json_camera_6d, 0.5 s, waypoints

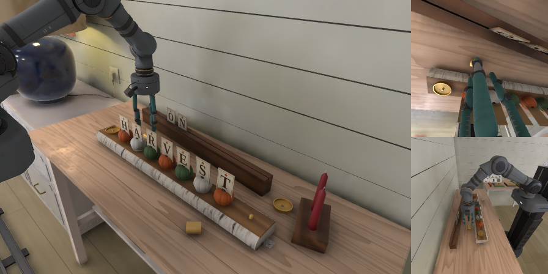R -222 -47 1076, -4 87 49, 97 -9 24, 54. Base. Camera 570, 3 -87 -49
{"arm": {"position": [-0.222, -0.047, 1.076], "rotation": [-0.256, -0.480, 0.839, 0.966, -0.091, 0.243], "gripper": 0.054}, "base": [0.000, 0.000, 0.000]}

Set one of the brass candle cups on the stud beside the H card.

{"arm": {"position": [-0.218, -0.001, 1.096], "rotation": [-0.266, -0.478, 0.837, 0.963, -0.095, 0.252], "gripper": 0.054}, "base": [0.000, 0.000, 0.000]}
